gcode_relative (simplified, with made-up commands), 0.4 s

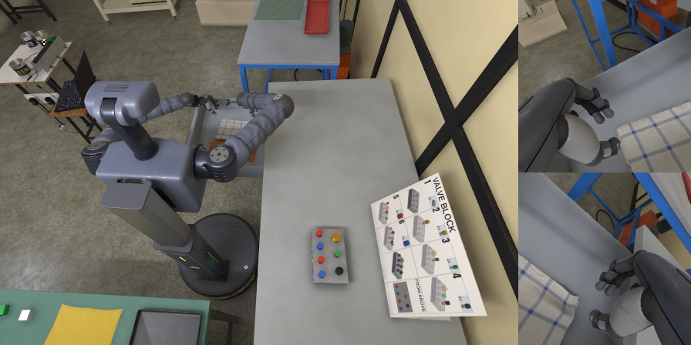R 637 -227 840, -1 -15 -99, 100 -6 0, 26, tips 15 26 124, 24 67 125, 6 68 125, -10 40 66, -21 39 60. L 652 4 841, -2 -34 -94, -100 6 0, 27, tips 15 -26 124, 24 -67 125, 6 -68 125, -10 -40 66, -21 -39 59. Base. Camera -394 -473 1919, 51 14 -85, 11 -99 -10

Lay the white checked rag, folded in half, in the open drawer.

T1 G91 G1 X-50.0 Y8.1 Z65.7 A7.1 B-0.6 C2.3 S26.2
T2 G91 G1 X-59.6 Y7.9 Z66.4 A5.1 B-0.3 C2.4 S26.6
